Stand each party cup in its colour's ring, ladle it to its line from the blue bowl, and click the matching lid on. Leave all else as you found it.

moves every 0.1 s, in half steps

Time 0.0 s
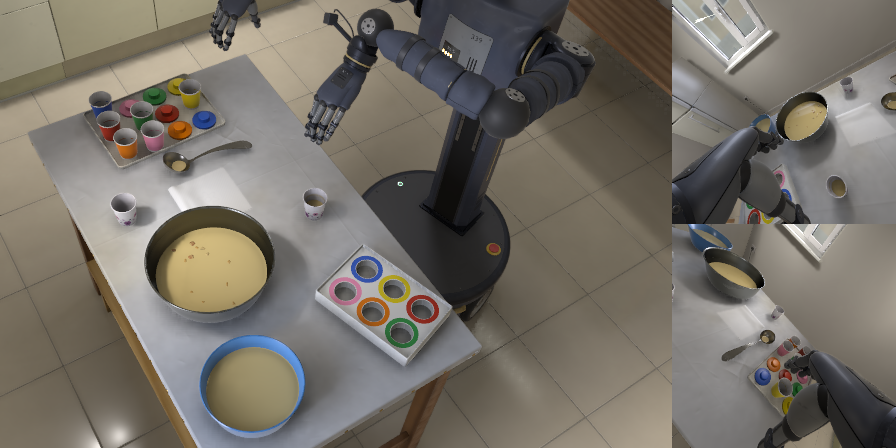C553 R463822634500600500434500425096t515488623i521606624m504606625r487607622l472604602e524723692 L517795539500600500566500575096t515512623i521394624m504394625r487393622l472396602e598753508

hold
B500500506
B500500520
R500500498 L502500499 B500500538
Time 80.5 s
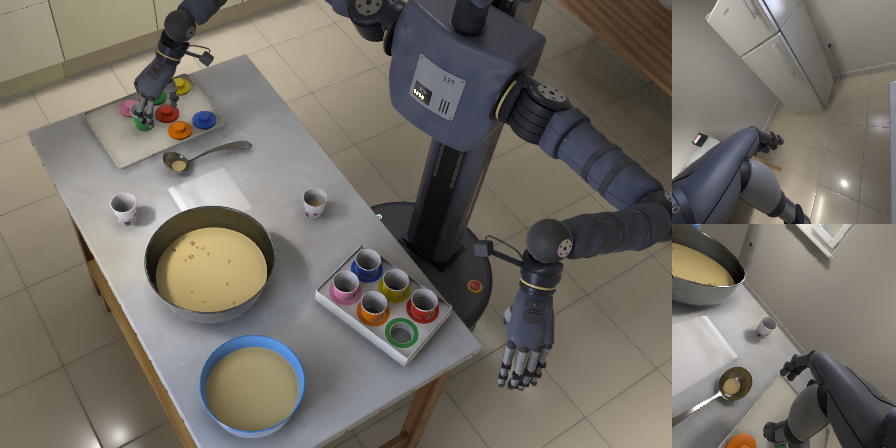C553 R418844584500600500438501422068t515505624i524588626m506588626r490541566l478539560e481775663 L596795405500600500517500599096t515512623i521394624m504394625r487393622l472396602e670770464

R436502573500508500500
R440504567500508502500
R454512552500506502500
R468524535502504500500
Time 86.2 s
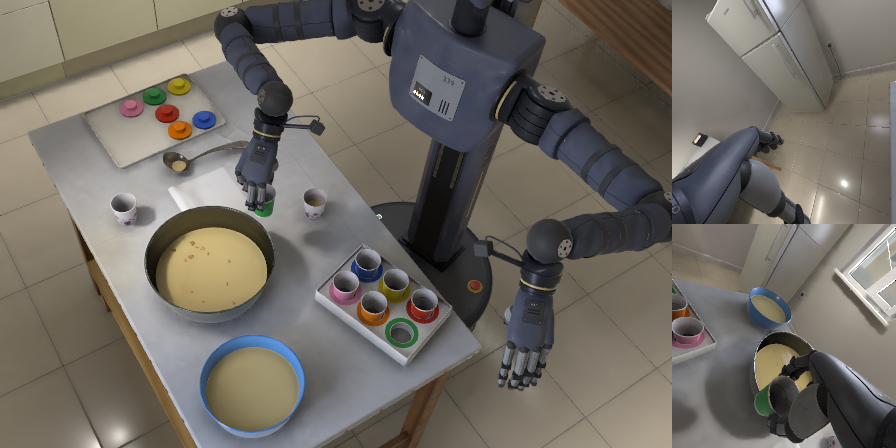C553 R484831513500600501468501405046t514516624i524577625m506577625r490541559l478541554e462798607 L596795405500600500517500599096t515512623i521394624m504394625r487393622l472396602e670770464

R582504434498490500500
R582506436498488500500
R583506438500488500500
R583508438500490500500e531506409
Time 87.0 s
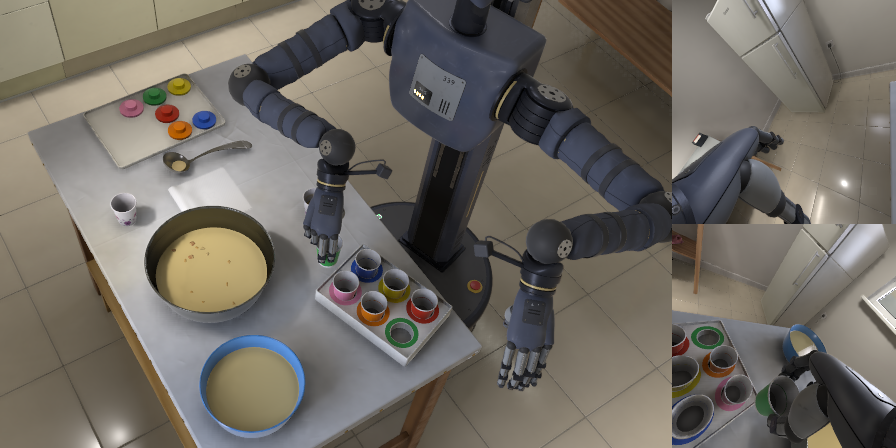C553 R523835482500600500485500401046t514516624i524577625m506577625r490541559l478541554e475803567 L596795405500600500517500599096t515512623i521394624m504394625r487393622l472396602e670770464

R585510441500490500500
R585510441498490500500
R586512443498490500500
R586512443500490500500e567494438
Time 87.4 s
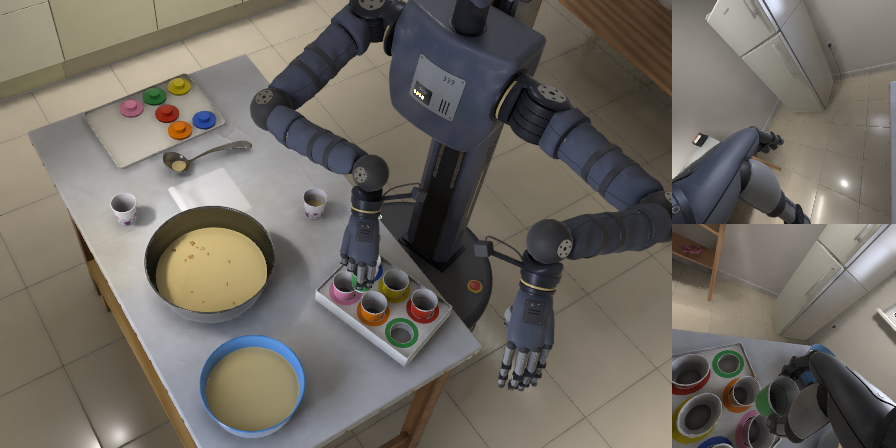C553 R542838469500600501492501400046t514516624i524577625m506577625r490541559l478541554e488804550 L596795404500600500517500599096t515512623i521394624m504394625r487393622l472396602e670770464

R584510443500490500500e565476440
R577510447498490500500e557460446
R567514453498492500500e550456455
R549524467498494500500e542482471
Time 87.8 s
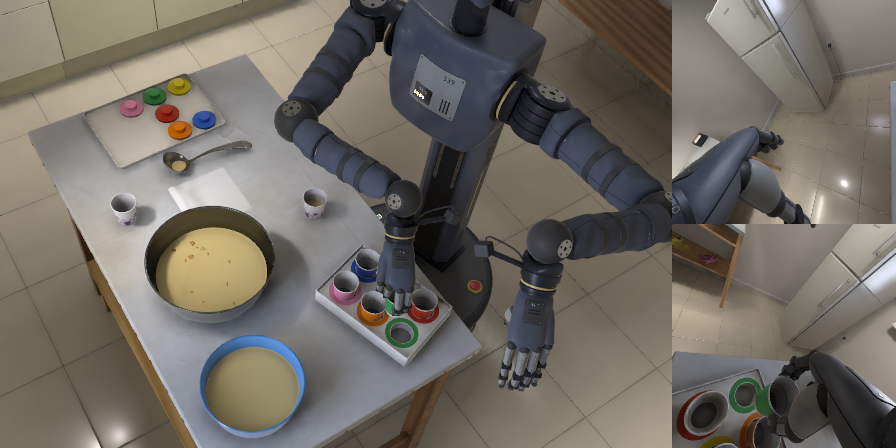C553 R559840457500600501500501400046t514516624i524577625m506577625r490541559l478541554e502797538 L596795404500600500517500599096t515512623i521394624m504394625r487393622l472396602e670770464

R530536479498496500500t501505500m500496499e532510485
R513548489e519524497
R505554497e510526502
R502538500
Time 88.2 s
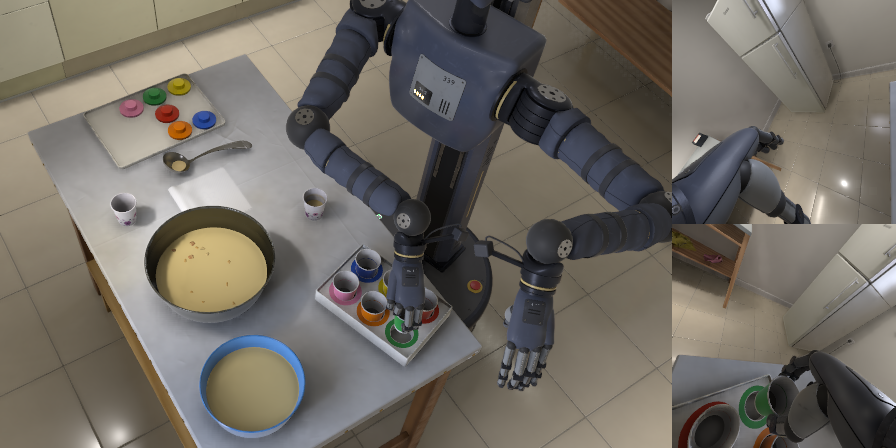C553 R563850453500600501502501400046t515515624i524577625m506576625r490541559l478541554e507800536 L596795405500600500517500599096t515512623i521394624m504394625r487393622l472396602e670770464

R500520500
hold
hold
hold
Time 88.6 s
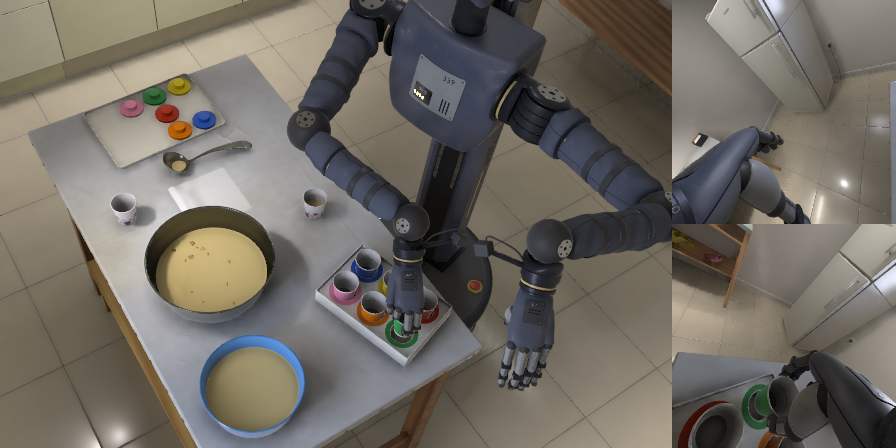C553 R564853453500600500502500400046t515515624i524577625m506576625r490541559l478541554e507802536 L596795405500600500517500599096t515512623i521394624m504394625r487393622l472396602e670770464

hold
R498506501
R498514501
R498522500
R498530500
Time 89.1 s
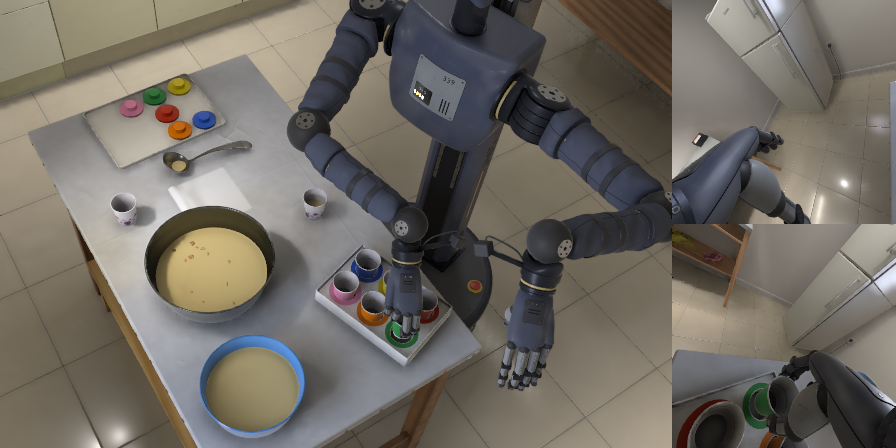C553 R563856453500600500501500400046t515515624i524577625m506576625r490541559l478541554e507803537 L596795405500600500517500599096t515512623i521394624m504394625r487393622l472396602e670770464

R500532502
R500530500
R500524500
R502516500t500504499m500497499
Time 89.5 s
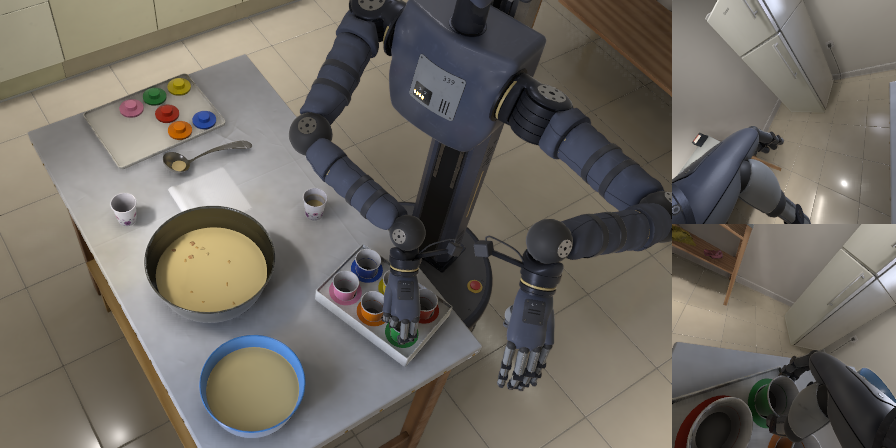C553 R563862453500600500502500400046t515515624i524577625m506576625r490541559l478541554e508807538 L596795405500600500517500599096t515512623i521394624m504394625r487393622l472396602e670770464

R500508500t500501500i500499500m500499500
Rt500499500i500501500m500501500
Rt500498500i500503500m500502500
R500500502t500497500i500504500m500504500
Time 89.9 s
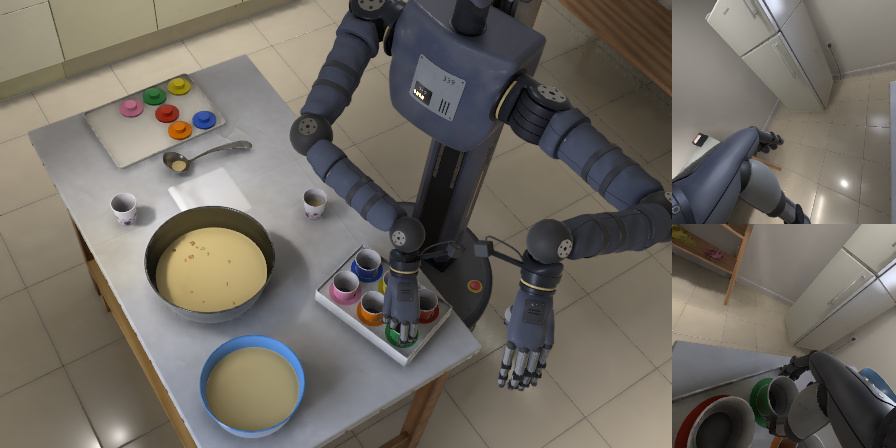C553 R563863453500600500502500400049t515514624i524578625m506578625r490541559l478541554e509807538 L596795405500600500517500599096t515512623i521394624m504394625r487393622l472396602e670770464

Rt500496500i500505500m500505500
Rt500492500i500509500m500510500r500500502l500499502
Rr500500504l501498503
hold
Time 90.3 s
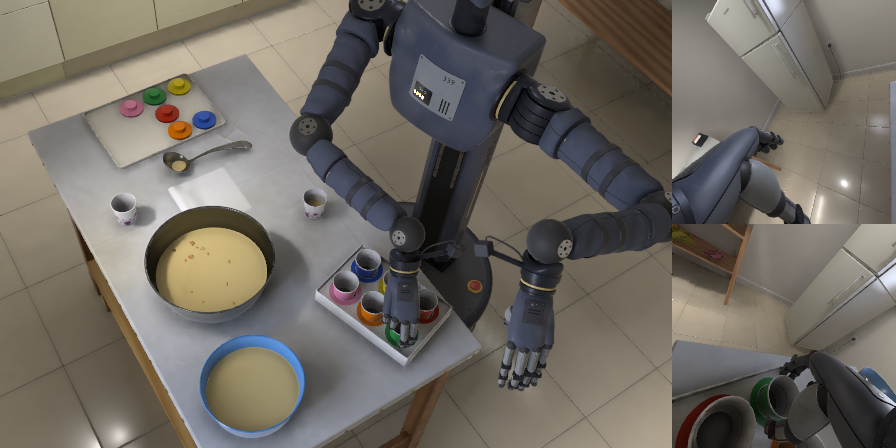C553 R563864453500600500502500400065t515507624i524587625m506587625r490541561l478540555e509807538 L596795405500600500517500599096t515512623i521394624m504394625r487393622l472396602e670770464

Rr500501503l501499503
Rr500500502
Rr500500502
Rl500500501
Rr500500501
Rr500499501l500501501
R500498500
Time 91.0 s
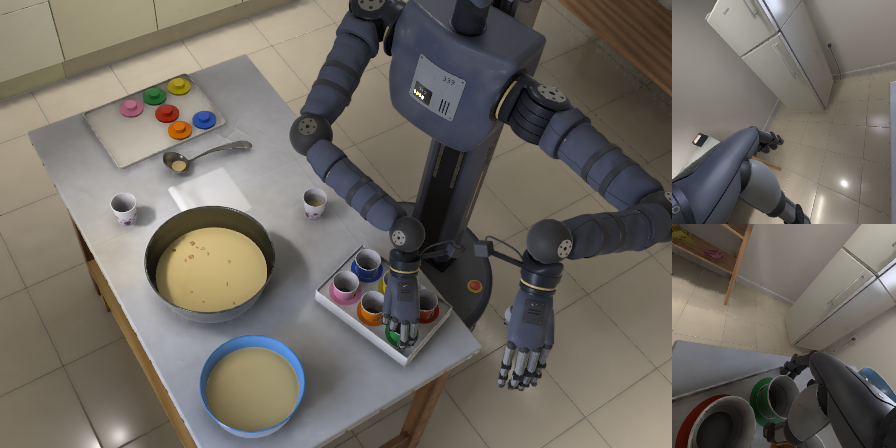C553 R563863453500600500502500400068t515505624i524588625m507588625r490541565l479539559e509807538 L596795405500600500517500599096t515512623i521394624m504394625r487393622l472396602e670770464

R500490500r500499501
R500476500
R500458502
R500442502
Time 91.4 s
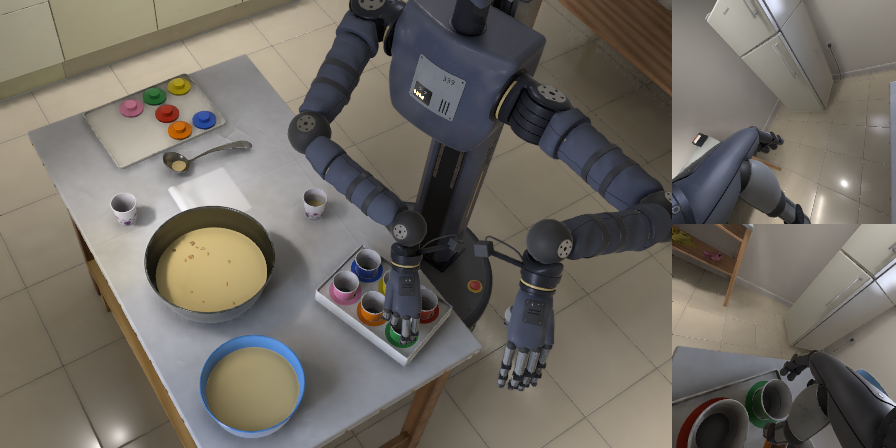C553 R563858453500600500501500400068t515505624i524588625m506588625r490540566l479539559e508805537 L596795404500600500517500599096t515512623i521394624m504394625r487393622l472396602e670770464

R498434501e490462491
R495432503500502500500e487462495
R486436507497508497500e479470501
R476446513494514492500e467470508
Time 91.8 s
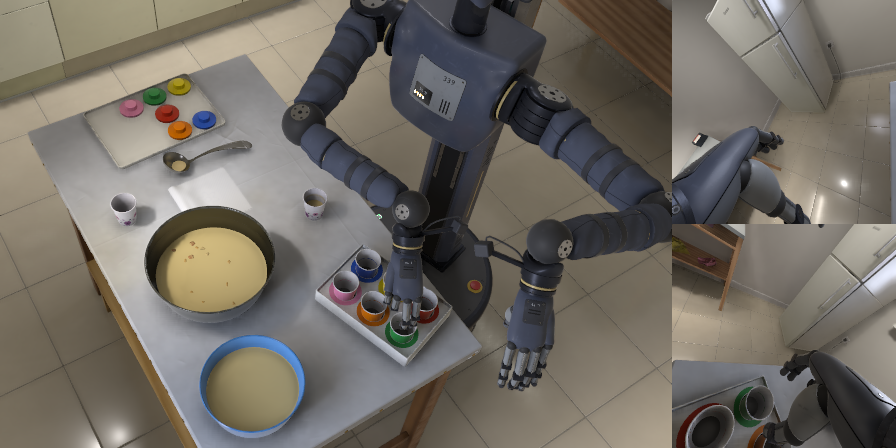C553 R561842454501600498497498400068t515505624i524588625m506588625r490540566l479539559e504798537 L596795404500600500517500599096t515512623i521394624m504394625r487393622l472396602e670770464

R462460519492522490500e456482520
R453476523491526487500e454500528
R450490527489528487500
R450498527489530487500
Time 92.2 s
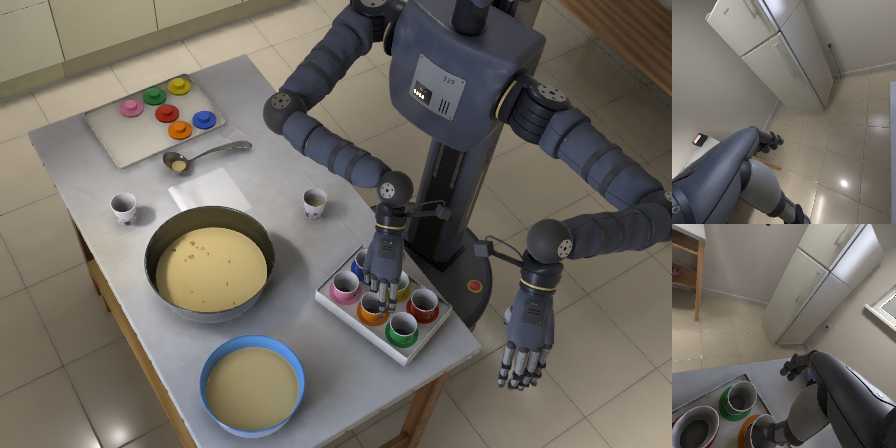C553 R551838460509599489477491403068t515505624i524588625m506588625r490540566l479539559e494797543 L596795405500600500517500599096t515512623i521394624m504394625r487393622l472396602e670770464

R450500527489530487500
R450502527489530487500
R450502527489530487500
R450500527489528487500e468518539
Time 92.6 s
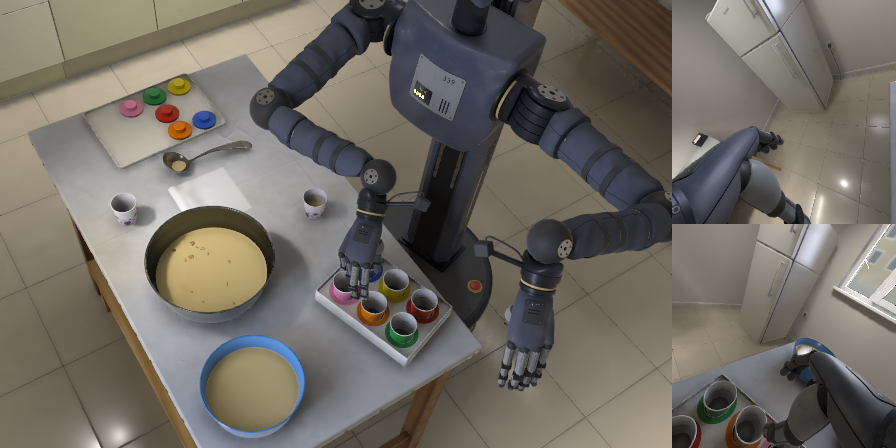C553 R541838465516596477454486412068t515505624i524588625m506588625r490540566l479539559e486803552 L596795405500600500517500599096t515512623i521394624m504394625r487393622l472396602e670770464

R450502527489528487500
R451502525489530487500
R452502525489530487500
R452500527488530489500
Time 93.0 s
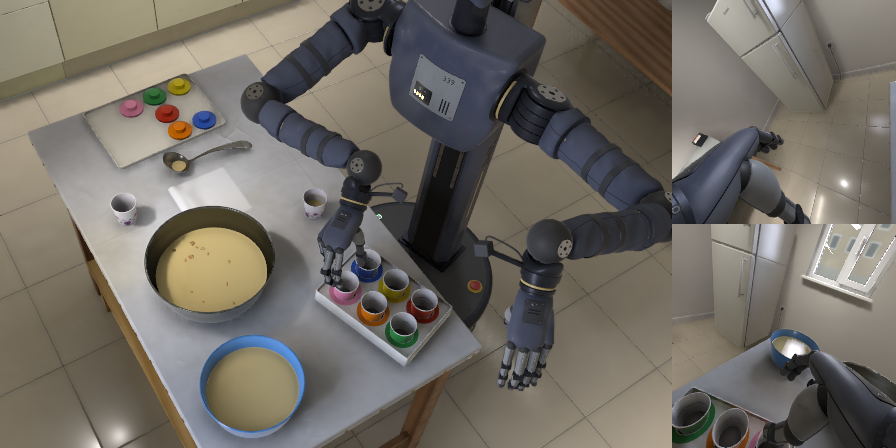C553 R530838471518592464434485427068t515505624i524588625m506588625r490540566l479539559e480809562 L596795405500600500517500599096t515512623i521394624m504394625r487393622l472396602e670770464

R452502527488530489500e482518539
R452502527489530487500
R452502527489528487500
R450502527489528487500
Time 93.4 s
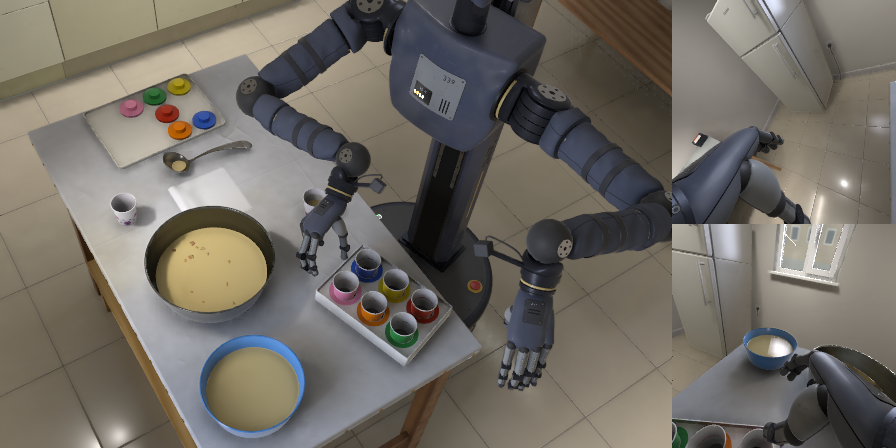C553 R520838476518587453419485443068t515505624i524588625m506588625r490540566l479539559e477813571 L596795405500600500517500599096t515512623i521394624m504394625r487393622l472396602e670770464

R452502525489530487500
R452500525489530487500e491518535
R452502525489530487500e489512534
R452502527489530487500e494514533
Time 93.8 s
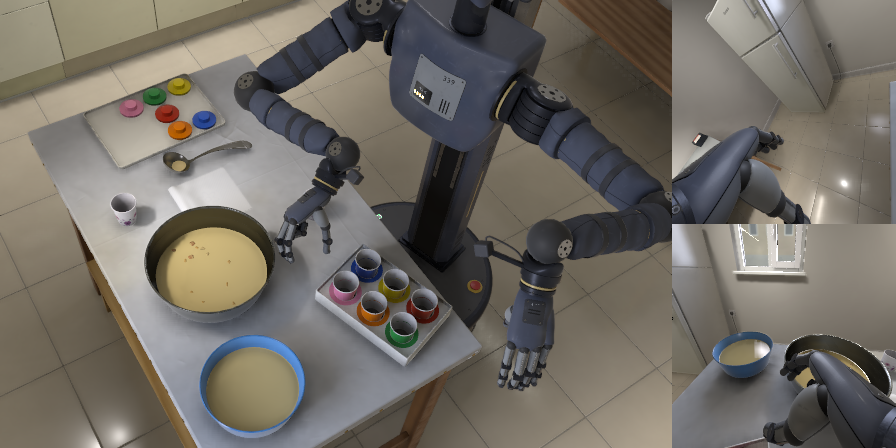C553 R508838482513579441406491467068t515505624i524588625m506588625r490540566l479539559e475817579 L596795405500600500517500599096t515512623i521394624m504394625r487393622l472396602e670770464

R452502527489530487500e496516534
R452502525487530486500e496514532
R454502526488530489500
R454500526488530489500
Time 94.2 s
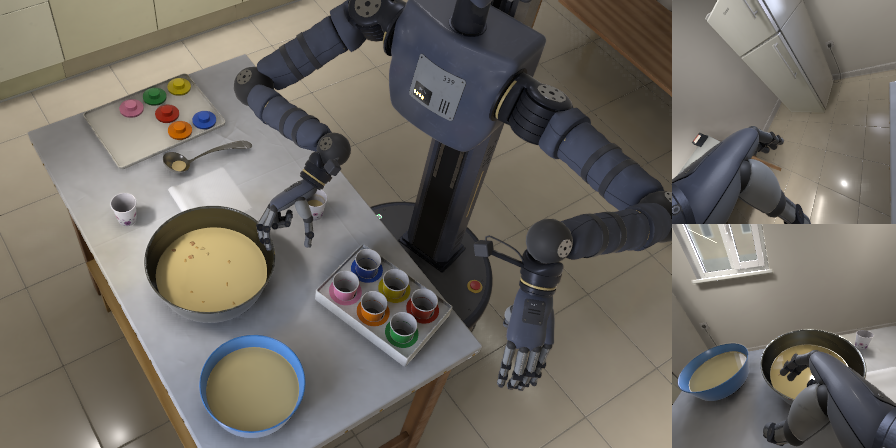C553 R497838488506572431401498490068t515505624i524588625m506588625r490540566l479539559e474821586 L596795405500600500517500599096t515512623i521394624m504394625r487393622l472396602e670770464

R454502526489528487500
R457502522489526487500
R467500518492522492500
R479500511495514495500e498500508
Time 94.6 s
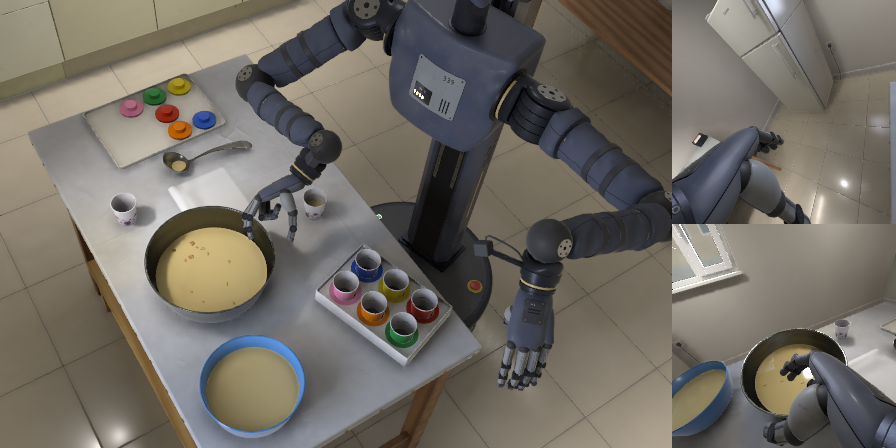C553 R489838492498567426401506508068t515505624i524588625m506588625r490540566l479539559e475824592 L596795405500600500517500599096t515512623i521394624m504394625r487393622l472396602e670770464

R491500504497506497500
hold
hold
hold
B500500497
